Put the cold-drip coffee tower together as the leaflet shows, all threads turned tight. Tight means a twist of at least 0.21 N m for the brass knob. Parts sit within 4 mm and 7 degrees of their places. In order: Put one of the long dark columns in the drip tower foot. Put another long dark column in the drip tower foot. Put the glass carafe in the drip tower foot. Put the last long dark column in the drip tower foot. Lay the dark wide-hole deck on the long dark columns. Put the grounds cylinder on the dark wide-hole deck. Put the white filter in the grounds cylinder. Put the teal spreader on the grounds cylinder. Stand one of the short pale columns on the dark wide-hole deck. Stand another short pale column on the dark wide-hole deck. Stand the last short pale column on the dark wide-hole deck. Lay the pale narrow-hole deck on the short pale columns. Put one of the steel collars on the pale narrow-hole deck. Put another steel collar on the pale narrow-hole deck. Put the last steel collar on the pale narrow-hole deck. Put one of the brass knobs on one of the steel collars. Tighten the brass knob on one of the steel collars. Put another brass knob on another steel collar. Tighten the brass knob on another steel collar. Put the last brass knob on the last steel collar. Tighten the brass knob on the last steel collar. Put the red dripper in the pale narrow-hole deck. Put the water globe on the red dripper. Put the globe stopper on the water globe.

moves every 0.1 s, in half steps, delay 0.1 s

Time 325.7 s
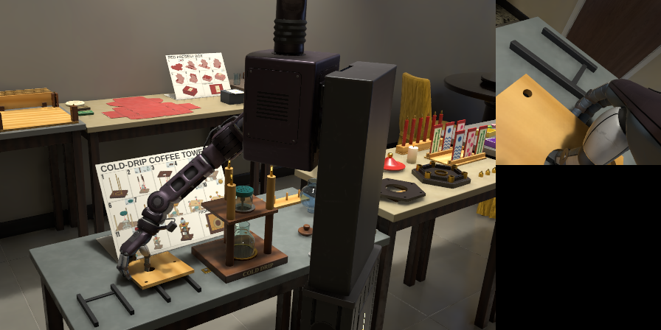C519 R434683559509599490418502443039t512510605i520562605m506562605r492534549l482534544e496596591

Rm499484494r500501499l500501499
hold
hold
Rl501498502
hold
Rl501498502
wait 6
R500470500
R500438500e485442552
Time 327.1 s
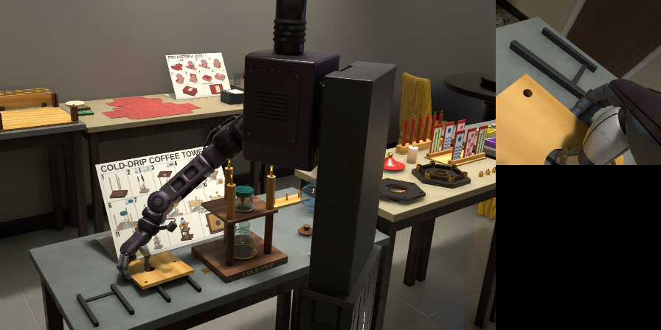C519 R434683559509599490418502443038t512512605i520562605m506562605r492535548l483532545e496595593

R500402498500498502500t504533490i498483496m499483494e476406569
R503382493500494500500e473392566
R501368484500484500500e482398556
R501364473500470500500e489412543
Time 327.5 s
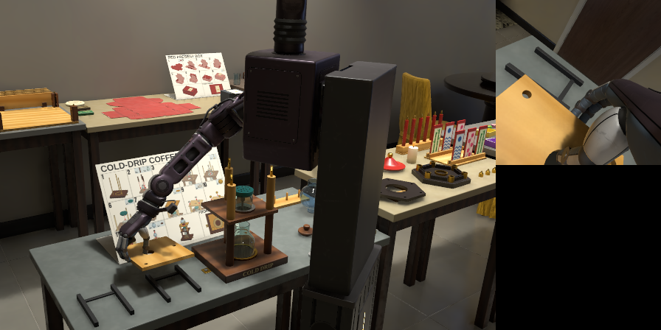C519 R434664559508599490419501441037t512513605i520562605m505562605r492535548l483532545e491575606

R501364461500456502500e493432528
R500368455499448504500e488442514
R499374449499442504500
R501382447499438504500
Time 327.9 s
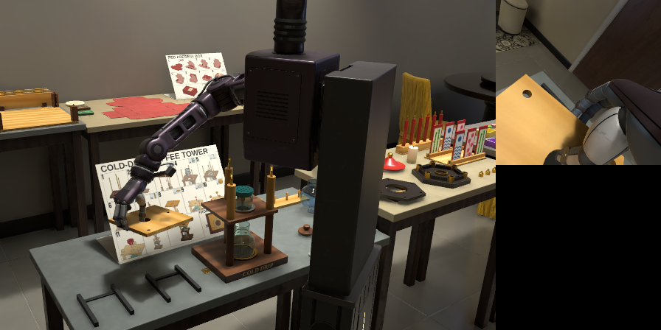C519 R434640553508599493436499423037t512512605i520562605m505562605r492535548l483532545e490565610

R501392447499436504500
R499398447499436504500
R499406447501438504500e455462463
R501412447501438504500e454462458
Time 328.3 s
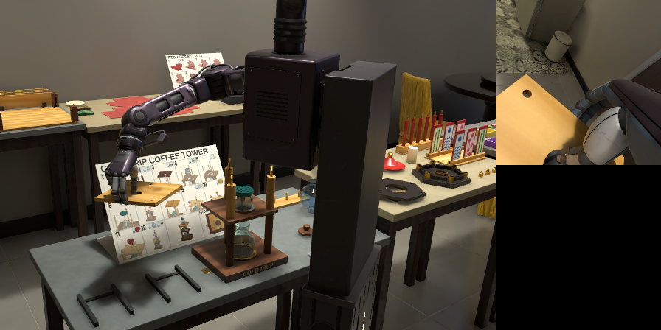C519 R433616543507600496480497402037t512512605i520562605m505562605r492535548l483532545e482556605

R501422449501440504500e455470451
R501432451499442504500e456476447
R501458461501454504500e468484457
R501480471501468504500e476492466
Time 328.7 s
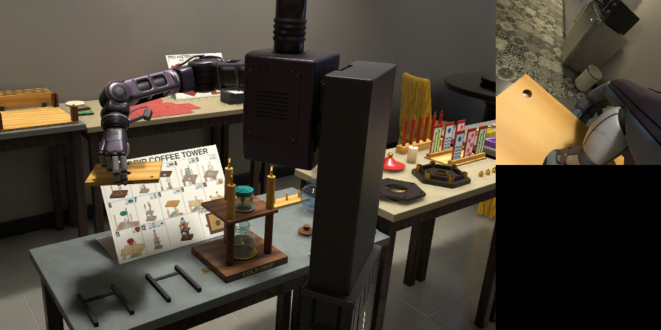C519 R433601533505600498522497402037t512512605i520562605m505562605r492535548l483532545e474551596

R501496486500484502500e486498480
R501496494500494500500
hold
hold
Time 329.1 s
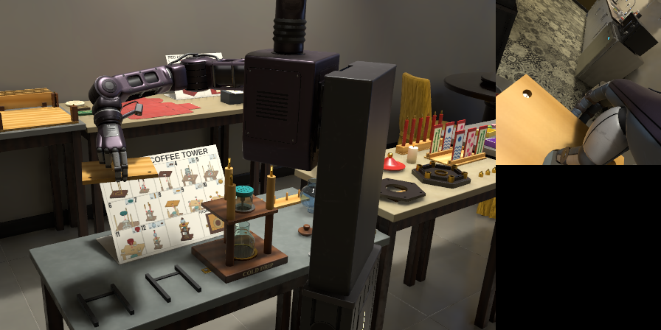C519 R433600531504600499532497405037t512512605i520562605m505562605r492535548l483532545e472551593

hold
B498497499
B494490494
R504498499 B488480487
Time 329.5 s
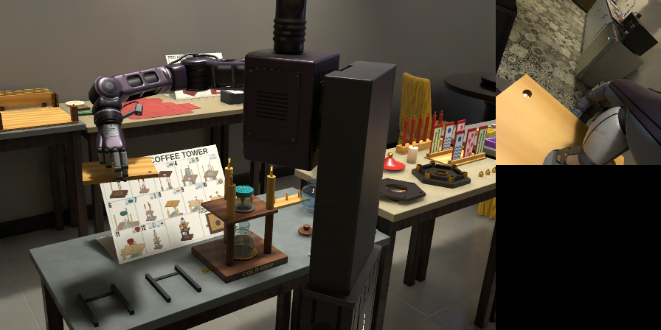C519 R434601532505600499531497405037t512512605i520562605m505562605r492535548l483532545e474551594

B481469480
B475459474
B469451469
B466446465
